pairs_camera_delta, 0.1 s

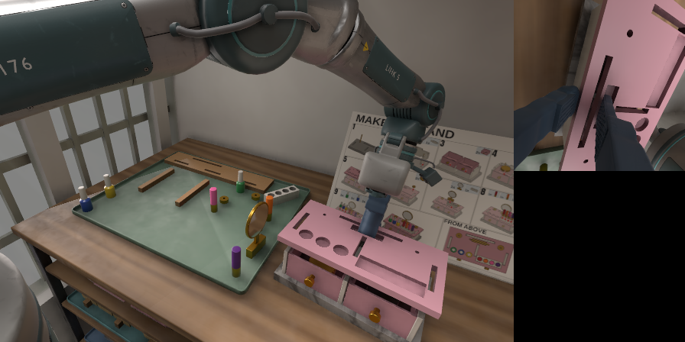R 218 113 554, -26 95 17, -50 2 -86, 27. Base. Camera 483, 4 -87 -49

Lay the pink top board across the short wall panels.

position x=+0 y=+2 z=+1 rotation rx=-0.7 ry=+0.0 rz=-0.1 grip=-27 | base forward=+0 left=+0 turn_left=+0.0
